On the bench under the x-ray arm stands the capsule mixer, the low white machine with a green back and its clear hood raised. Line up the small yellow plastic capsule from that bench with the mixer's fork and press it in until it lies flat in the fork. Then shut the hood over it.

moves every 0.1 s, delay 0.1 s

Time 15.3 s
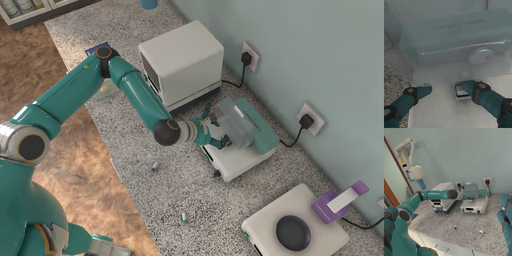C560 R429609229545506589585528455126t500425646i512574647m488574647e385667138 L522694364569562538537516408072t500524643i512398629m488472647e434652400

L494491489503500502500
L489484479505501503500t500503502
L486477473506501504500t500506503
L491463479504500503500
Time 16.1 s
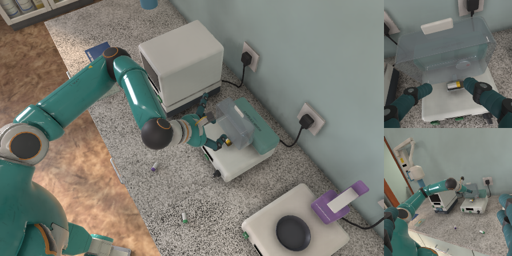C560 R429609229545506589585527455126t500425646i512574647m488574647e385667138 L517666353566563542535525410077t500529646i512398629m488472647e445644393

L524459511499500502500e508488493
L536474519
L542489523
L539505522
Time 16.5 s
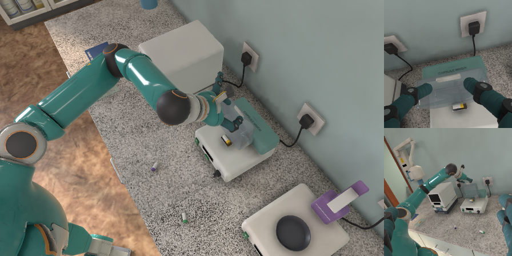C560 R429609229545506589585528455126t500425646i512574647m488574647e385667138 L531654360564565542534525409077t500529646i512398629m488472647e448641389

L530519517
L510525506
L491523495
L477518487501500498500
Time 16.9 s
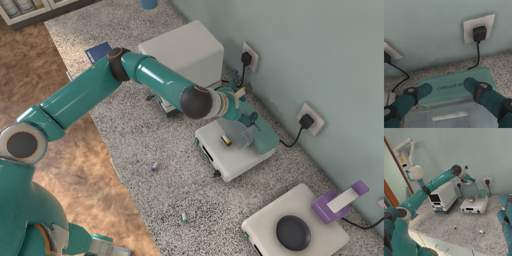C560 R429609229545506589585527455126t500425646i512574647m488574647e385667138 L537662363565564542535524409077t500529645i512398629m488472647e448644390

L471519484502500498500t500498499
L471518485t500496498
L473521486501500498500t500494497
L477525488501500498500t500494496
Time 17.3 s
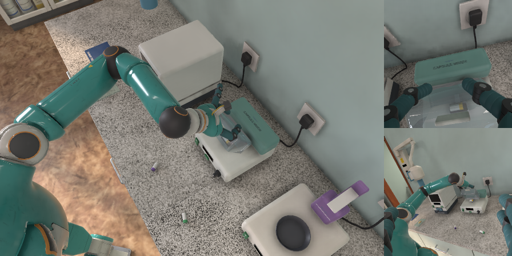C560 R429609229545506589585527455126t500425646i512574647m488574647e385667138 L524670356567561543535525410073t500525644i512398629m488472647e444645393

L482526490501499498500
L487526493501500499500t500499499
L491525495501500499500t500504502
L494522497501500499500t500509505
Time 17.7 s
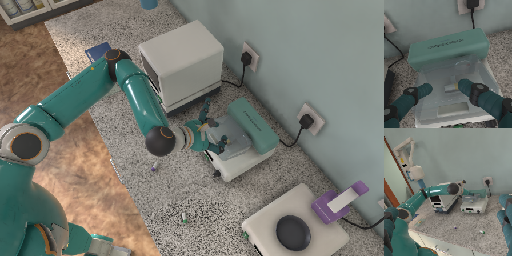C560 R429609229545506589585527455126t500425646i512574647m488574647e385667138 L518681353568558544536525410070t500522642i512398629m488472647e444650394

L496518498t500512506
L498513499t500513506
L500508499
L500506500t500501500
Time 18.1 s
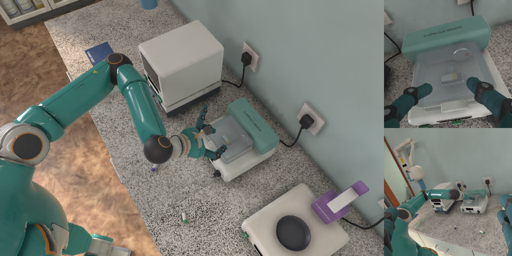C560 R429609229545506589585527455126t500425646i512574647m488574647e385667138 L517686352569558544536525410082t500534648i512398629m488472647e443653393

L500507500t500494497
L500507501
hold
hold
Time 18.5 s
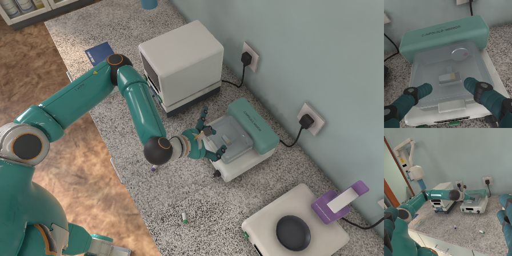C560 R429609228545506589585528455126t500425646i512574647m488574647e385667138 L517687352569557543536524410077t500528645i512398629m488472647e443653394

L499504502
L499503502t500517500i500523513m500485499
L498498501t500530499i500551517m500477499
L497490499501500501500t500542497i500538513m500471499
L495480496t500547493i500511504m500474500
